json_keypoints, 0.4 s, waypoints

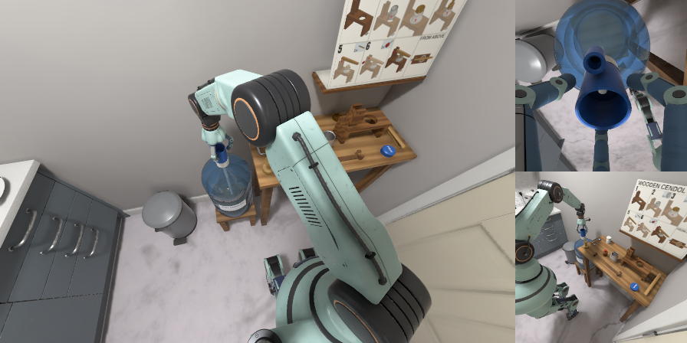R 542 264 53, 0 0 -100, -72 -69 0, 67, tips 0 -41 146, 36 21 146, -35 21 146. Base. Camera 40 196 685, 50 -10 -86, -20 -98 0
{"arm": {"points": [542.1, 263.8, 173.0, 573.1, 293.7, 52.9, 510.4, 233.6, 53.1], "thumb": [0.0, -41.4, 146.2], "index": [36.0, 21.1, 146.2], "middle": [-35.5, 21.0, 146.2]}, "base": [0.0, 0.0, 0.000]}

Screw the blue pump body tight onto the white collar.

{"arm": {"points": [540.4, 264.0, 203.3, 551.3, 306.4, 83.3, 529.3, 221.2, 83.4], "thumb": [0.0, -41.7, 146.2], "index": [36.6, 21.7, 146.2], "middle": [-36.7, 21.8, 146.2]}, "base": [-0.6, 0.3, 0.000]}
